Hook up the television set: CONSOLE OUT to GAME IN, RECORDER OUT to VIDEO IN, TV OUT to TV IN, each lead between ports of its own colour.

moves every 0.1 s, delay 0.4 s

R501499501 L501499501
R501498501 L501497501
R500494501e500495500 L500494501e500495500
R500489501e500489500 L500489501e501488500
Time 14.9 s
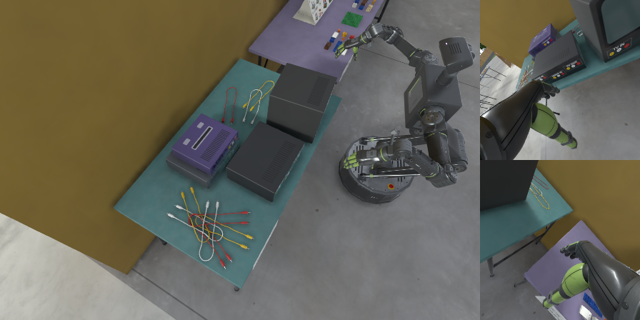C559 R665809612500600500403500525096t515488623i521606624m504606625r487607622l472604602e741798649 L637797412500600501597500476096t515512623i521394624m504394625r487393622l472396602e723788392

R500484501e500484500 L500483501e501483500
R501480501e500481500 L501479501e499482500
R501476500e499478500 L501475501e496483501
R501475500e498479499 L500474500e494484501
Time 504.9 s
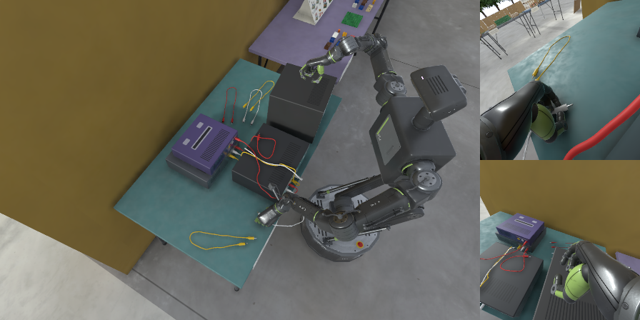C559 R580747497479590463414500550011t517529606i517566608m506544574r490540566l479539559e666737546 L525853368482596521576500565000t518465605i519443607m506457571r490460563l479461557e595762327

Lm500500497l500500498
Lm500500497r500499497l500499498
L500500499
Lm500499498l500499498
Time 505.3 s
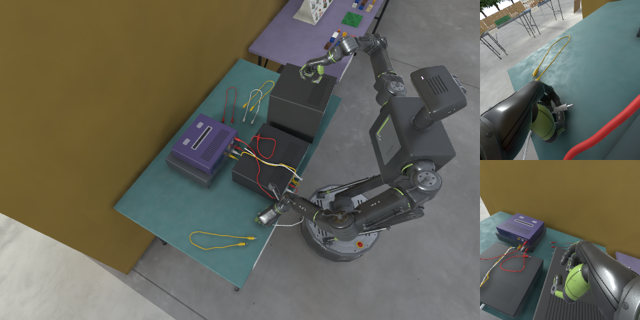C559 R580747497479590463414500550011t517529606i517566608m506544574r490540566l479539559e666737546 L525853368482596521576500565000t518464605i520443607m506456568r491460560l479461555e595762327

Lm500499498r499499499
L501497500e498497502
L501494500e498494500
L501490499r500499499l500499500e499493497
L502490498
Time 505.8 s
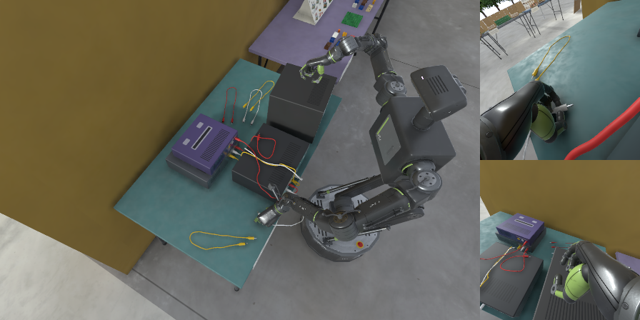C559 R580747497479590463414500550011t517529606i517566608m506544574r490540566l479539559e666737546 L525853368482596521576500565000t518464605i520443607m506456565r490459557l479459552e595763328

L501492499
hold
hold
hold
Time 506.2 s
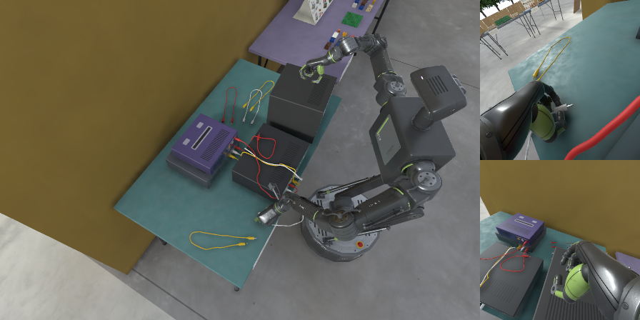C559 R580748497479590463414500550011t517529606i517566608m506544574r490540566l479539559e666737546 L525851368482596521576500565000t518464605i520443607m506455563r490458556l478459551e595760327

hold
L501503500
L501506499
L501506499
L501505500t502488494i501513493
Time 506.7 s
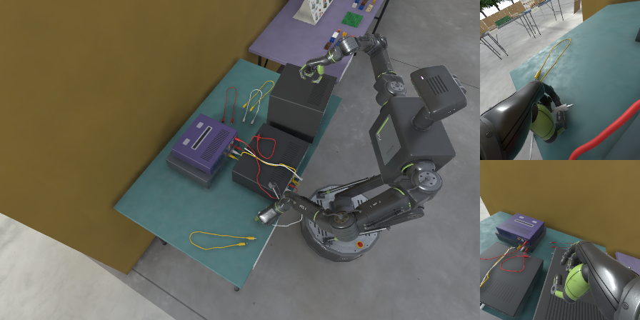C559 R580747497479590463414500550011t517529606i517566608m506544574r490540566l479539559e666737546 L525850368482596521576500565000t518464605i520443607m506455563r490457556l478458551e594759326

L501504500t501496498i500505498
Lt500501500i500499500
Lt500503500i499497499
Lt500505500i499495499
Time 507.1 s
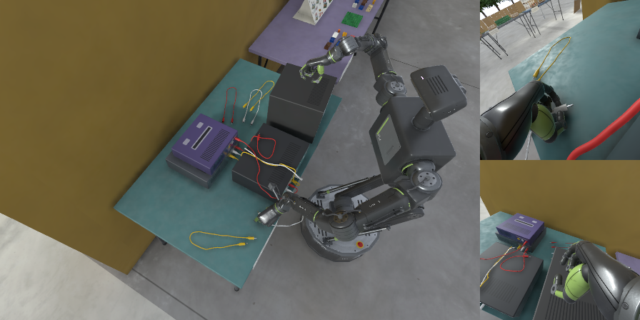C559 R580747497479590463414500550011t517529606i517566608m506544574r490540566l479539559e666737546 L525852368482596521576500565000t518464605i520443607m506455563r490457556l478458551e595761327

Lt500507502i498493500m500501505r500500503l501502502
Lt500504501i498495501m500500506r500501504l500501503
Lm500500506r500502507l501502506
Li499500500m500500506r500501504
